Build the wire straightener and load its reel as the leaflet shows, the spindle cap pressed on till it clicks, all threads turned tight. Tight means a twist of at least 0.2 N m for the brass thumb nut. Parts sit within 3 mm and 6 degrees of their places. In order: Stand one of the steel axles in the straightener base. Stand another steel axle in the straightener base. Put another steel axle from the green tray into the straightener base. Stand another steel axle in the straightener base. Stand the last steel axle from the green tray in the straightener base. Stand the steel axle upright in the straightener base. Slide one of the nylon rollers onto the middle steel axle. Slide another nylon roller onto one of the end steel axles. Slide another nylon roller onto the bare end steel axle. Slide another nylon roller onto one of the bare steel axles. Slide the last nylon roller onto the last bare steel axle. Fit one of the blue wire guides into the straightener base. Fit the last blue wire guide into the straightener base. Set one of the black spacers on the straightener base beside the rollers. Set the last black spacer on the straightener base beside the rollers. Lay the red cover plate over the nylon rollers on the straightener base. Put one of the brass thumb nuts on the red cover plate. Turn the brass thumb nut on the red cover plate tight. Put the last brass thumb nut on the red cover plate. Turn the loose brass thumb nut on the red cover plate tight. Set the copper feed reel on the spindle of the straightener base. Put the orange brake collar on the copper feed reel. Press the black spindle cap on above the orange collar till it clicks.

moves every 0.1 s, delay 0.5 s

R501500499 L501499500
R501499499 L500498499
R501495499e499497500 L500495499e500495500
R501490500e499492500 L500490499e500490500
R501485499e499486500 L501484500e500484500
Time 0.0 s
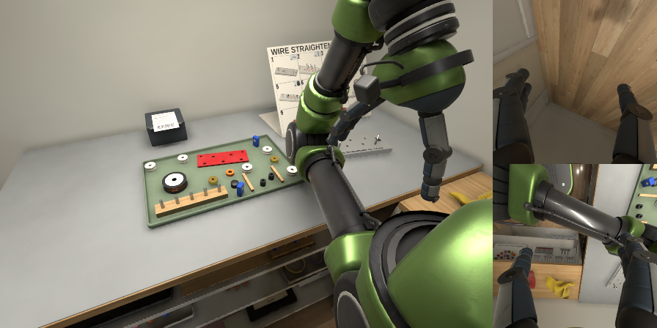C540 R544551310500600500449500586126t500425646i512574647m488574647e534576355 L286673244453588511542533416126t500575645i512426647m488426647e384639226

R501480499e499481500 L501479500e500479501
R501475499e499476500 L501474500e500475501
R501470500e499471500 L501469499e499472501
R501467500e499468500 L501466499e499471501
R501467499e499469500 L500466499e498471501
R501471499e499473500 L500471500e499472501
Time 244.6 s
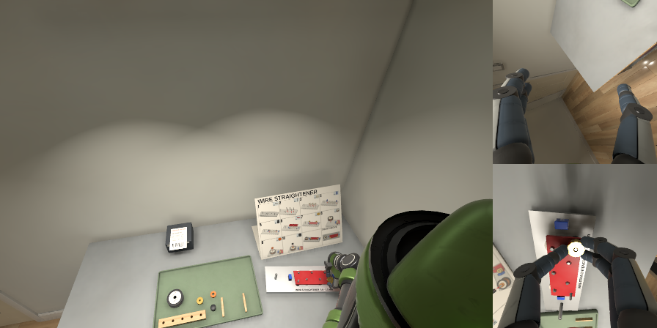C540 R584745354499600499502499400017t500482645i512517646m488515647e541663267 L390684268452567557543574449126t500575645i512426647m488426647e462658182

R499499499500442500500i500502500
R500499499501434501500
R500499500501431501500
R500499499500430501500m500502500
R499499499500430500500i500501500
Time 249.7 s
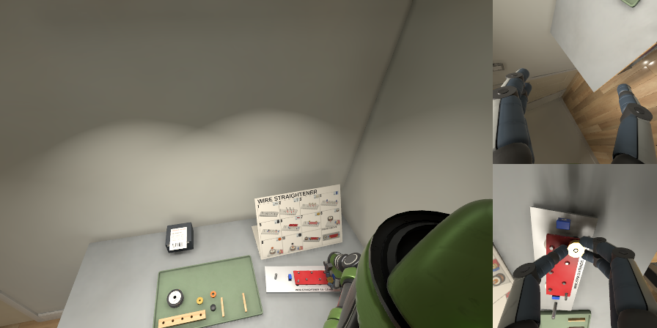C540 R584745354499600499508499400017t500482645i512516646m488516646e542663268 L390684268452567557543574449126t500575645i512426647m488426647e462658183

R499498499499469499500t500497500i500503500m500503500
R499499499500455499500
R500499499500445500500
R499499500501439500500
R500498501501436500500
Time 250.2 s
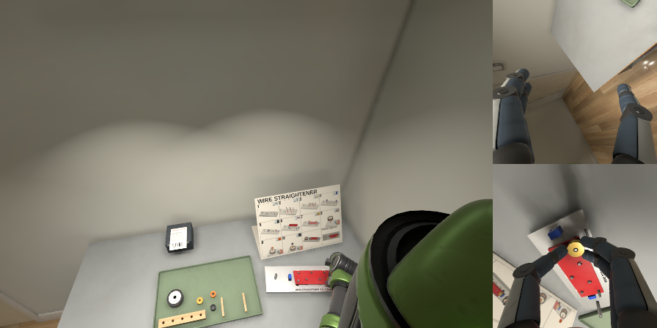C540 R584744354499600500472500404020t500480645i512518647m488518646e539663265 L390684268452567557543574449126t500575645i512426647m488426647e462658183

R500499500501434500500i500502500m500501500
R500499500500433500500i500502500
R499499499500433501500m500501500
R499499499499434501500t500499500m500501500
R499499498499434501500
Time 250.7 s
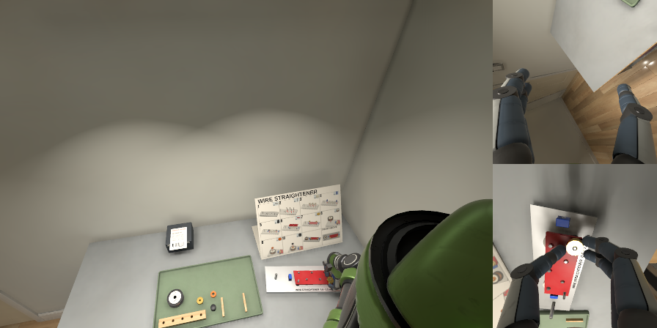C540 R584744354500600500545499411025t500478645i512520647m488520646e544662271 L390684268452567557543574449126t500575645i512426647m488426647e462658183

R500499497499434500500
R500498497499433500500
R500498497499433500500
R500498498499433500500
R500499498499434499500
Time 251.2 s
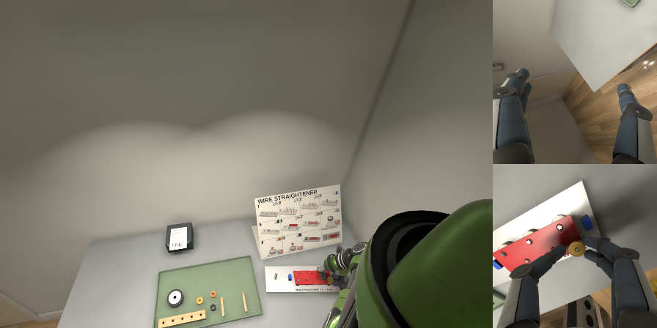C540 R584745354500600501599500485027t500477645i512521647m488521647e554659285 L390684268452567557543574449126t500575645i512426647m488426647e462658183

R501499498499434499500
R501498498499434499500
R501498498499434499500
R500499498499433499500
R500500498499433499500
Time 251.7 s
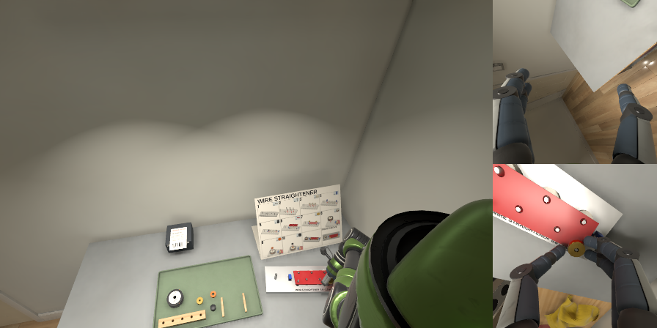C540 R584744353500600501569499572027t500477645i512522647m488522647e557654296 L390684268452567557543574449126t500575645i512426647m488426647e462658182

R500500499499437499500t500504500i500494500m500495500
R500500499499450499500
R500500499500465499500t500504500i500494500m500495500
R500500499500481500500t500504500i500494500m500499500
Rt500500501i500499500
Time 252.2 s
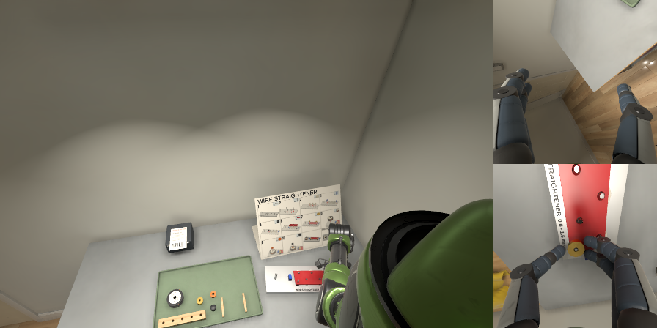C540 R584744353500600501481499598027t500477645i512522647m488522647e551655296 L390684268452567557543574449126t500575645i512426647m488426647e462658182

Rt500503499i500496499m500496499
Rt500507497i500494497m500492498
Rm500493498
Rt500508498i500493498m500493498
R500499498501510500500t500507498
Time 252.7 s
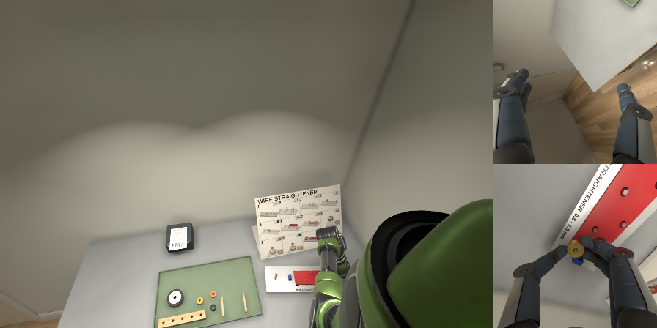C540 R585745353500600500436500577019t500481646i512516648m488518647e548658291 L390684268452567557543574449126t500575645i512426647m488426647e462658183

R500499498501525500500m500493498
R500500498500543500500
R500500498500557500500
R499499498499565500500
R499499498499568501500t500508497i500493497m500492497
R499499498499569501500t500509497i500492497m500491497
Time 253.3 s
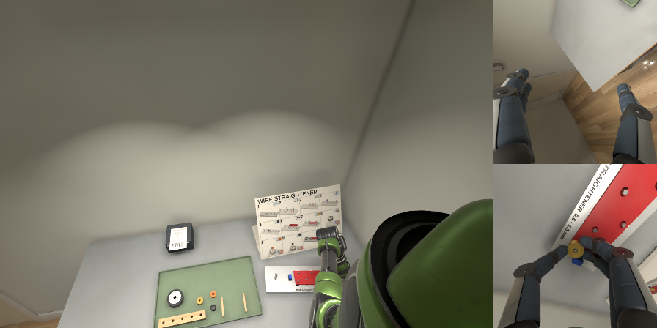C540 R584745353500600501444499583017t500482645i512515647m488517647e548658291 L390684268452567557543574449126t500575645i512426647m488426647e463658182

R499499498500570501500t500510496m500490497
R499499498500570501500m500491497
R499499498500570501500
R499499499500570501500
R499499499500570500500
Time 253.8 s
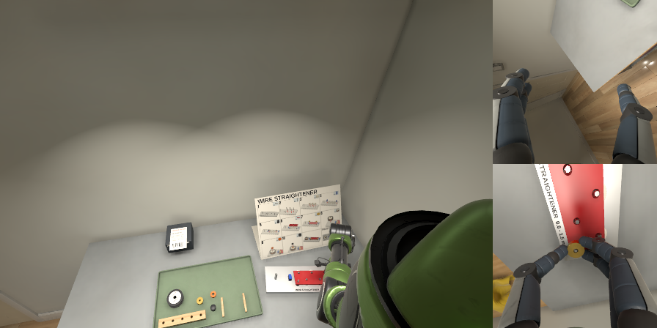C540 R584745353500600501529499596017t500482645i512515647m488517646e555654298 L390684268452567557543574449126t500575645i512426647m488426647e462658182

R499499499501570500500
R499499499501570500500
R499499499501570500500
R499499499501570500500
R499499499501570500500
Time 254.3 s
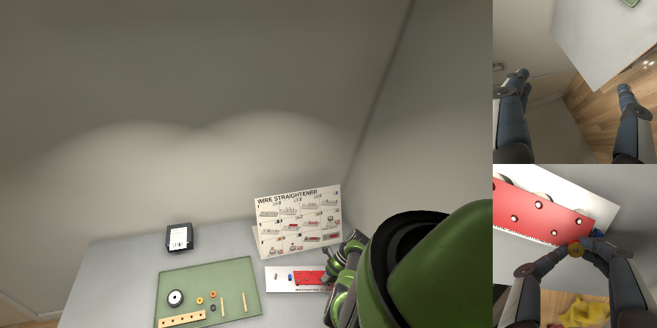C540 R584745354500600500596500527016t500483645i512515647m488517647e557656291 L390684268452567557543574449126t500575645i512426647m488426647e462658182

R500499499501570500500
R500499499501568500500
R500499498502565499500
R499498498502561498500
R499498499501557498500
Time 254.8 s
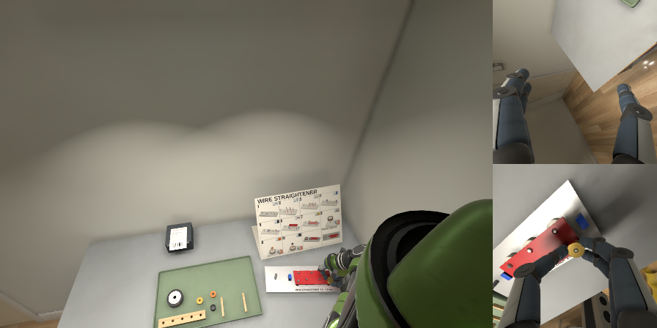C540 R584745354500600499574499433016t500483645i512515647m488517646e549661277 L390684268452567557543574449126t500575645i512426647m488426647e462658182

R499498500501547498500t500506498i500495498m500495498
R499497500t500502500i500499500m500499500
R499496500502508499500t500499500i500502500m500502500
R499496500501486499500t500498500i500503500m500503500
R500497499501469499500t500497500i500504500m500504500
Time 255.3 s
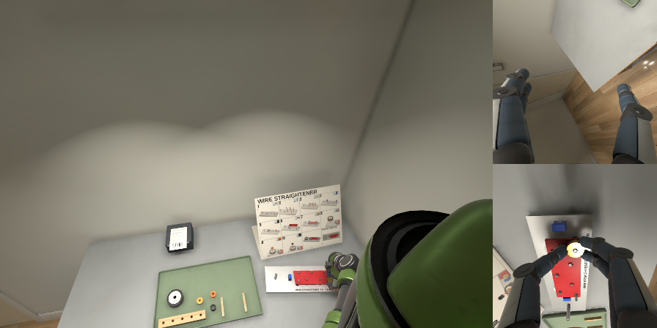C540 R584745354499600499491499400016t500482645i512514647m488515646e541663266 L390684268452567557543574449126t500575645i512426647m488426647e462658182

R500498499500455499500m500504500
R500499499500446499500
R500499500501439500500t500499499
R500499500501436500500t500500499i500502500m500501500
R500498501501434501500t500501500m500501500
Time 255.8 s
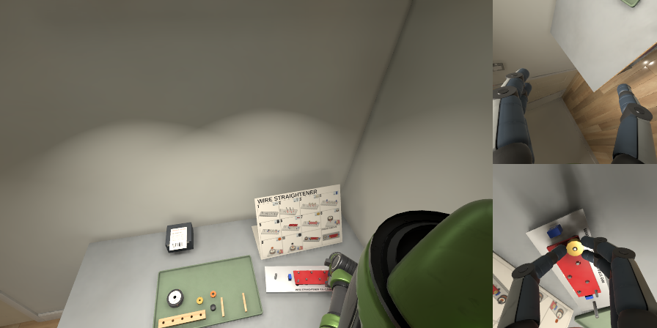C540 R584744354499600500481500402023t500478645i512518647m488518646e540663265 L390684268452567557543574449126t500575645i512426647m488426647e462658183

R500498500501434501500t500500501
R500499499500433501500
R500499498500433500500
R500499498499433500500
R500499498499434500500
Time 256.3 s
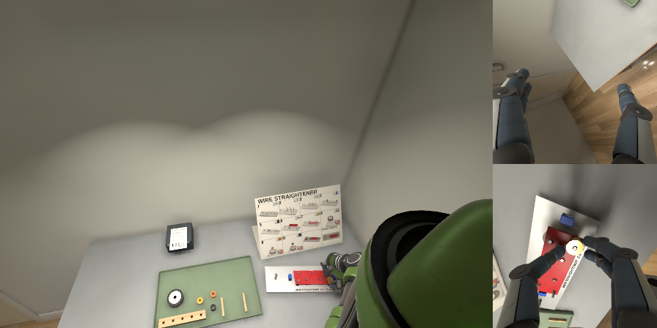C540 R584745354501600500561499421027t500477645i512521647m488521646e546662273 L390684268452567557543574449126t500575645i512426647m488426647e462658183

R501499498499434500500
R500498498499434500500
R501498498499434500500
R500498498499434499500
R500499498499433499500
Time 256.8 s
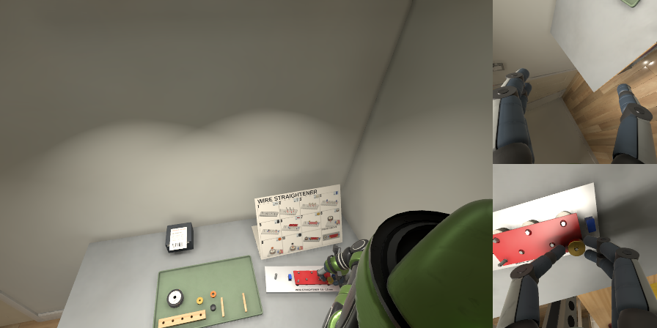C540 R584744354500600501600500505028t500477646i512521647m488522646e555658287 L390684268452567557543574449126t500575645i512426647m488426647e462658183

R500498499499433499500
R500499499499433499500
R501499499499434499500
R500500498499434499500
R501500499500437500500t500505500i500494499m500495500
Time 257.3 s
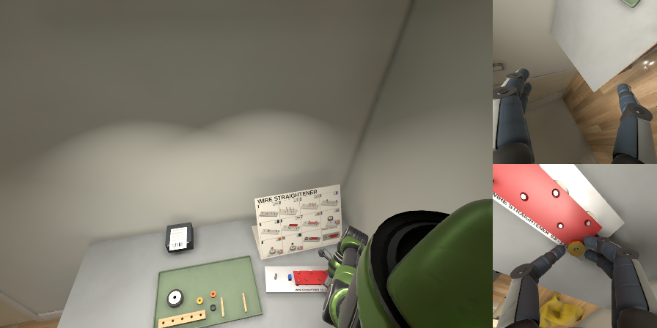C540 R584744353500600501554499584028t500477646i512521647m488522646e556654297 L390684268452567557543574449126t500575645i512426647m488426647e462658182

R500500498500450500500
R500500498500465499500t500505500i500494500m500495500
R499500499500481499500t500505500i500495500m500501500
Rt500504499i500498499m500498499
R500500499t500507497i500495498m500494498
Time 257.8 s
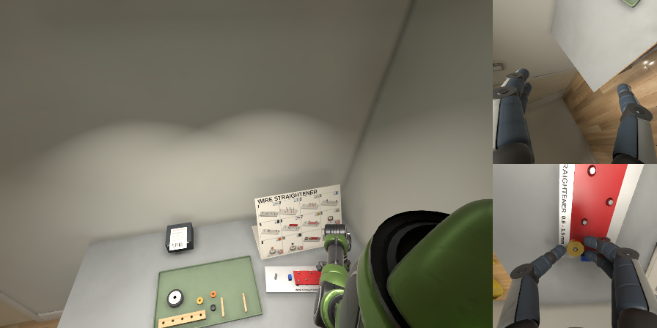C540 R584745353500600500472500596027t500477646i512521647m488522646e552655296 L390684268452567557543574449126t500575645i512426647m488426647e462658182

Rt500508497m500492498
Rt500507497i500495498m500493498
hold
R500499499500510500500
R500499499500525500500
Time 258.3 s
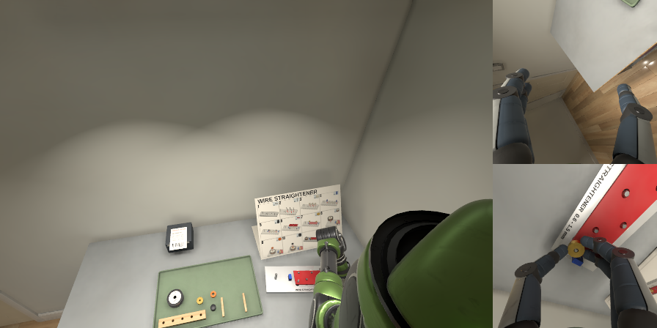C540 R584745353500600500436500577018t500482646i512517647m488518647e547658290 L390684268452567557543574449126t500575645i512426647m488426647e462658183

R499499499500543500500
R499499499500557500500
R499499499500565500500t500508497i500495498m500493498
R499499499500569501500t500509497i500494498m500492498
R499499499500570501500t500510496m500491497
R500499499500570501500i500494498
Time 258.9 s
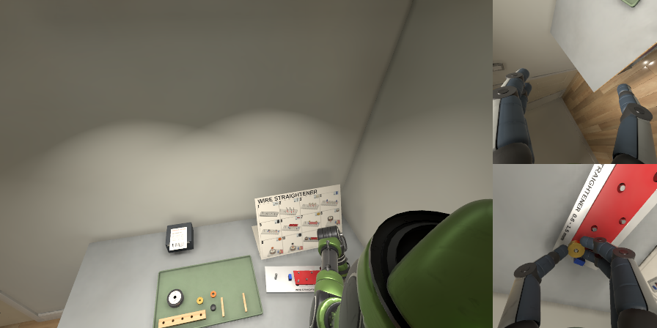C540 R585745353500600500449500586018t500482645i512516646m488518647e548658292 L390684268452567557543574449126t500575645i512426647m488426647e463658183

R500499499500570501500
R500499499500570501500
R499499499500570501500
R499499499501570501500
R499499499501570501500
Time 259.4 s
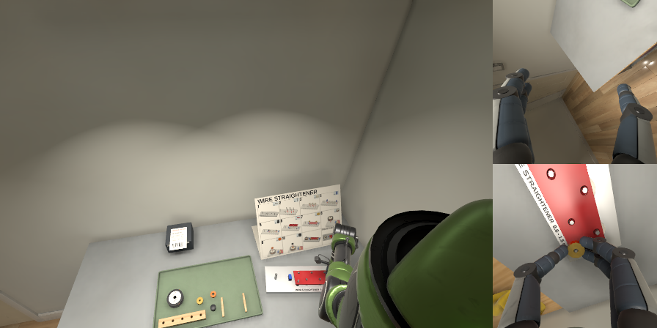C540 R584745353501600501548499588017t500483645i512516646m488518646e556654298 L390684268452567557543574449126t500575645i512426647m488426647e462658182

R500499499501570501500
R500498499501570501500
R500498498501570500500
R500499498501570500500
R500499498501570500500
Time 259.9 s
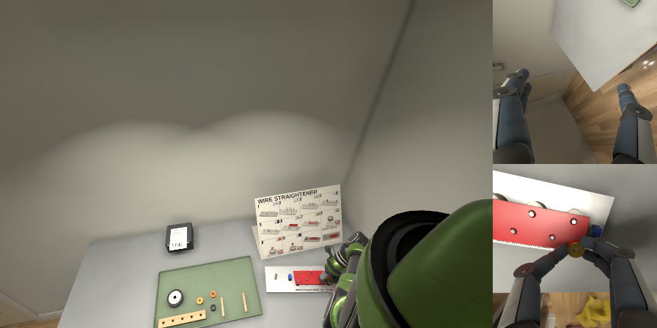C540 R584745354501600499600499508017t500483645i512516646m488518646e556657289 L390684268452567557543574449126t500575645i512426647m488426647e462658182

R500498498502569500500
R500498498502566499500
R499498498502562499500
R499498498501557499500
R499498499502547499500t500506498i500497499m500495498
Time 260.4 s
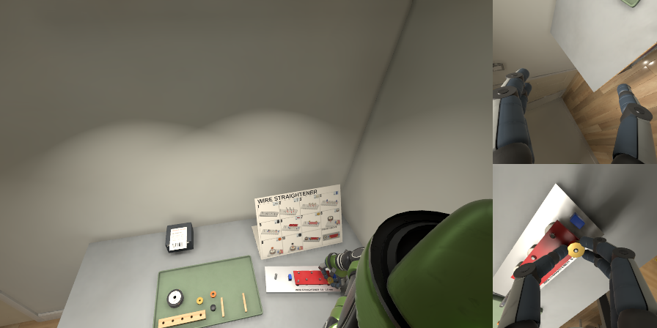C540 R584745354500600498560499420017t500482645i512516646m488518646e547662274 L390684268452567557543574449126t500575645i512426647m488426647e462658182

R499497499t500501500i500499500m500499500
R499496499501508498500t500499500i500501500m500502500
R499496499500487499500t500498500i500503500m500503500
R499497499500470499500t500498500i500503500m500503500
R499499499500455500500
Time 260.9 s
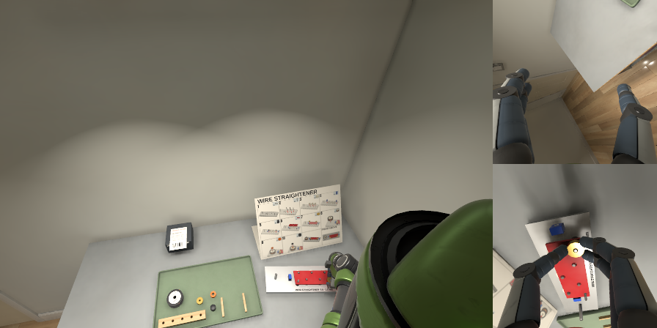C540 R584745354499600499484499401017t500482645i512515646m488517646e541663266 L390684268452567557543574449126t500575645i512426647m488426647e462658182

R500500499500446500500
R500499500501439500500t500500499
R500498500501436500500
R500498500501434500500i500501500
R500499500500434501500i500502500m500501500
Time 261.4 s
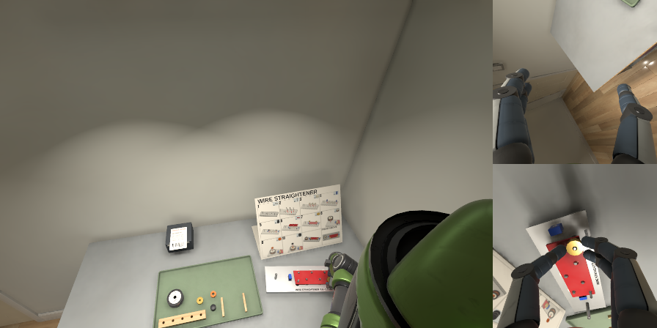C540 R584744354500600499495499400024t500478645i512519646m488520646e541663266 L390684268452567557543574449126t500575645i512426647m488426647e463658183

R500499499500433501500t500499501i500502500
R500499499500433501500
R500499498500433501500i500501500
R500499498499434500500
R500498498499434500500
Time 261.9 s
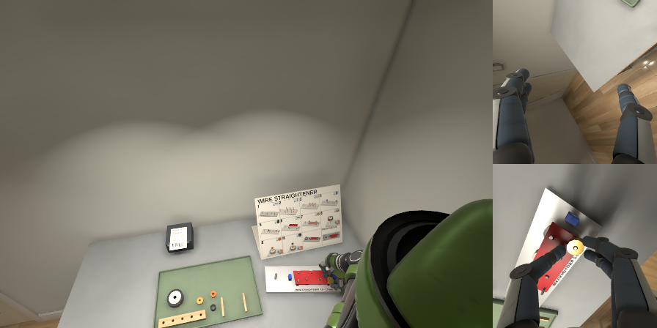C540 R584744354501600500575499434025t500478644i512520646m488521646e548661276 L390684268452567557543574449126t500575645i512426647m488426647e462658183

R500498498499434499500
R500498498499434499500
R500499498499434499500
R500499498499434499500
R501499498499433500500
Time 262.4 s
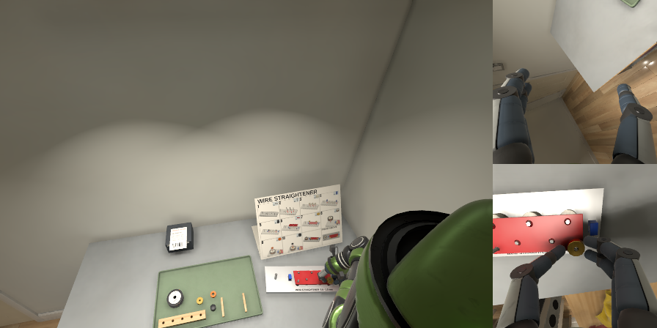C540 R584745353500600501599500514027t500477645i512521647m488521646e555658287 L390684268452567557543574449126t500575645i512426647m488426647e462658182

R501499499499433499500
R500499499499434499500
R500499499499434499500
R500499499499437499500t500505500i500495500m500495500
R500500498499449499500
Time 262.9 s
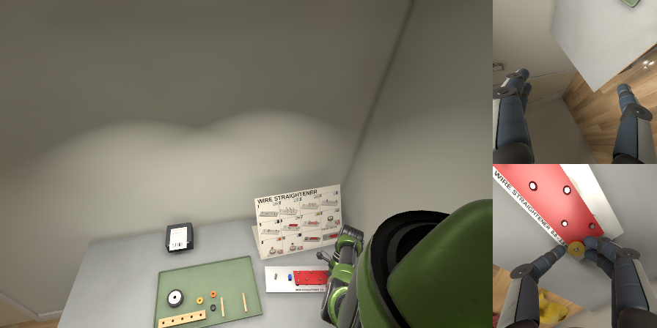C540 R584744353500600501537499593027t500477645i512522647m488522646e556654298 L390684268452567557543574449126t500575645i512426647m488426647e462658182

R500500498500465499500t500505500i500495500m500495500
R500500498500481500500t500501500i500495500m500501500
Ri500499500m500499500
Rt500505498i500497498m500495498
Rt500509497i500494498m500492498
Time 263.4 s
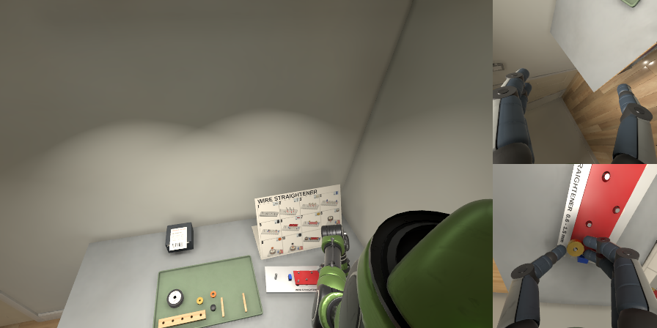C540 R585745353500600500449500586021t500480646i512518647m488519647e549657293 L390684268452567557543574449126t500575645i512426647m488426647e462658182

Rt500508497i500494498
hold
R500499499501510500500m500493498
R500499499501526500500
R499499499500543500500
R499499499500557500500
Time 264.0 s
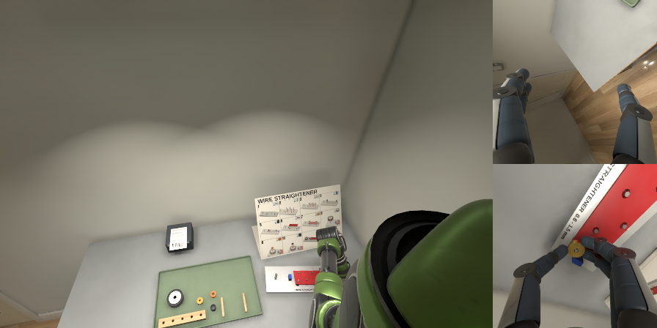C540 R585745353500600500436500577018t500482645i512517646m488518647e548658290 L390684268452567557543574449126t500575645i512426647m488426647e462658182

R499499499499565500500
R499499499500569501500t500508497i500494498m500491497
R499499499500569501500t500509497i500493498
R499499499500570501500t500510497m500490497
R499499498500570501500
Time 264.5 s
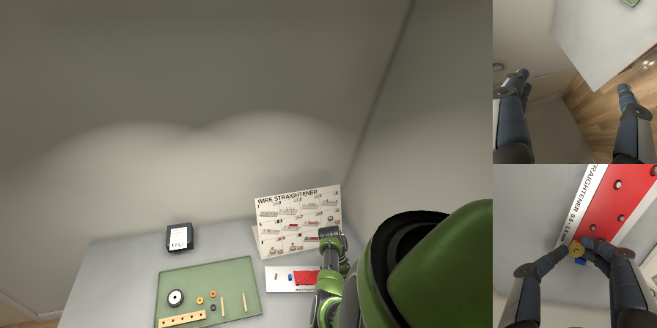C540 R584745353500600501462499593018t500482645i512516646m488518647e551656295 L390684268452567557543574449126t500575645i512426647m488426647e463658183

R499499498500570501500
R499499498500570501500
R499499499500570501500
R499499499501570501500
R499499499501570501500
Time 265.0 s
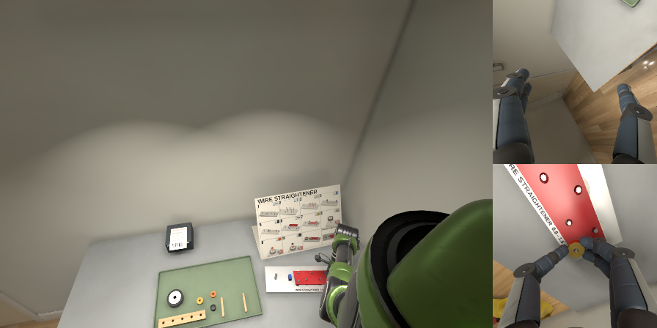C540 R584745353501600501556499583017t500482645i512516646m488518647e557654297 L390684268452567557543574449126t500575645i512426647m488426647e462658182

R499499498501570501500
R499499498501570501500
R499499498501571500500
R499499498501571500500
R499499498502569500500
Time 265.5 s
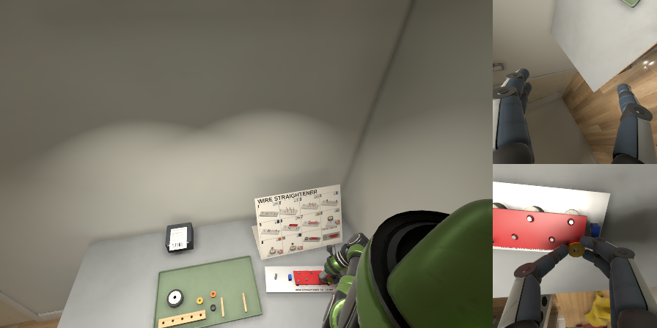C540 R584745354501600499600499508017t500483645i512516646m488518647e556657288 L390684268452567557543574449126t500575645i512426647m488426647e462658182

R499499498502567499500
R499499498502563499500
R499499499501558499500
R499498499502546499500t500506498i500497499m500495498
R499497500t500501500i500499500m500499500
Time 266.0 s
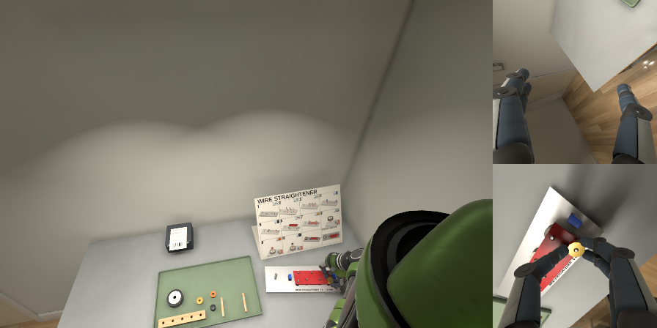C540 R584745354500600498552499414017t500482645i512516646m488518647e545662272 L390684268452567557543574449126t500575645i512426647m488426647e462658182

R499496499501506499500t500499500i500502500m500502500
R499497499500484499500t500498500i500503500m500503500
R499498499500467499500t500497500i500504500m500504500
R499499499500451500500
R499499499500442500500t500498500i500502500
